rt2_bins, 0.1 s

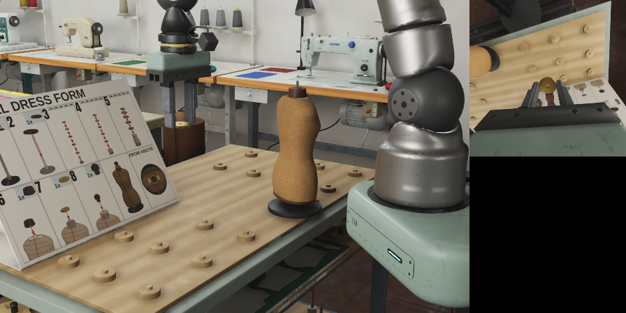R 399 -215 246, 1 0 -100, 87 50 1, 35. Base. Camera 580 881 492, -24 -93 -27, -97 25 -1

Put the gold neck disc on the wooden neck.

0 111 121 139 128 128 128 187 128 128 128
